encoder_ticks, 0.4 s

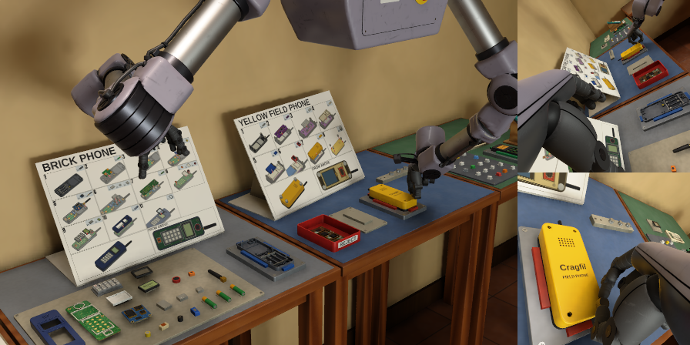R joints -38 16 85 -37 -30 87, 187 -434 42, 0 0 -100, 71 -70 0, 2, tips 16 34 108, 22 57 109, 5 45 63, -12 43 56, -28 40 51. L joints -18 53 125 90 -68 -58, 320 281 293, 0 -17 -98, -18 97 -17, 96, tips 15 12 123, 26 -105 124, 5 -106 125, -16 -106 122, -40 -102 103. Torso joints 736. Base. Camera -832 924 767, 73 -58 -36, -63 -78 -3
1617,2232,3017,1622,1705,3041,2,16,34,108,22,57,109,5,45,63,-12,43,56,-28,40,51,1846,2653,3469,3067,1271,1386,96,15,12,123,26,-105,124,5,-106,125,-16,-106,122,-40,-102,103,736,0,0,2048

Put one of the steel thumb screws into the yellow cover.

1617,2232,3018,1625,1704,3039,12,16,27,108,22,64,110,5,45,63,-12,43,56,-28,41,51,1847,2653,3469,3067,1271,1386,96,15,12,123,26,-105,124,5,-106,125,-16,-106,122,-40,-102,103,736,0,0,2048
